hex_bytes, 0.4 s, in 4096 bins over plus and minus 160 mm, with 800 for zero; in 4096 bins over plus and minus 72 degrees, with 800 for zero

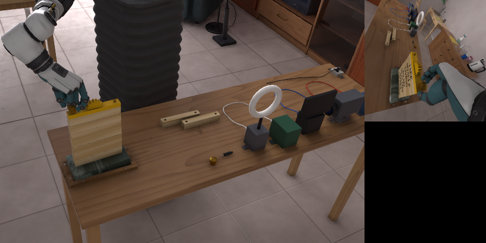R -262 695 893, 0 100 0, 100 0 -10, 29, tips 15 25 124, 24 69 126, 7 69 125, -10 41 66, -22 39 60. Base. Camera 968, 5 63 77, 100 -8 0

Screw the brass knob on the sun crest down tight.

8078048077FE7FE7E2B19800800800800800800800800800800800800800800800800800800
